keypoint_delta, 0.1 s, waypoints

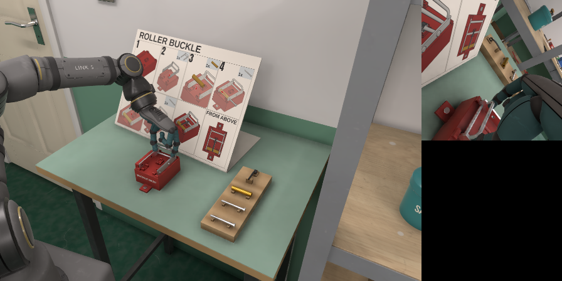R -118 509 680, -8 99 -15, 86 -1 -50, 26, tips 9 13 104, 12 65 105, 5 38 53. Base. Camera 573, 0 58 82, 100 0 0

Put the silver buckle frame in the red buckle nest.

R501507502476500516523500490t502480500i500522499m500499506 B501500500
